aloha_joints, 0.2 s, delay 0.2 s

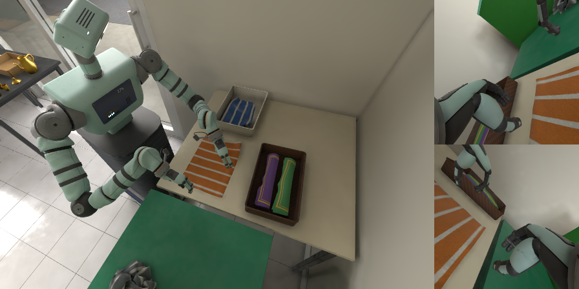R joints 46 34 -43 119 38 -103 90, 530 -87 84, 26 2 -97, 96 8 26, 29, tips 12 19 104, 18 60 105, 3 60 105. L joints 43 23 -21 103 44 -82 32, 604 97 89, 29 -1 -96, -83 49 -25, 35, tips 13 -16 104, 18 -63 105, 3 -63 105. Torso joints 176. Base. Camera 880 -287 838, -39 47 -79, 82 56 -7
[0.758, 0.407, -0.368, 1.797, 0.776, -1.431, 0.554, 0.43, 0.013, -0.016, 0.104, 0.018, -0.063, 0.105, 0.003, -0.063, 0.105, 0.804, 0.590, -0.745, 2.082, 0.660, -1.806, 1.567, 0.36, 0.012, 0.019, 0.104, 0.018, 0.060, 0.105, 0.003, 0.060, 0.105, 0.176, 0.000, 0.000, 0.000]

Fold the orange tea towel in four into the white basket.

[0.890, 0.433, -0.407, 1.604, 1.078, -1.388, 0.293, 0.43, 0.013, -0.015, 0.104, 0.018, -0.063, 0.105, 0.003, -0.063, 0.105, 0.781, 0.567, -0.756, 2.151, 0.757, -1.900, 1.572, 0.36, 0.013, 0.019, 0.104, 0.018, 0.060, 0.105, 0.003, 0.060, 0.105, 0.176, 0.000, 0.000, 0.000]
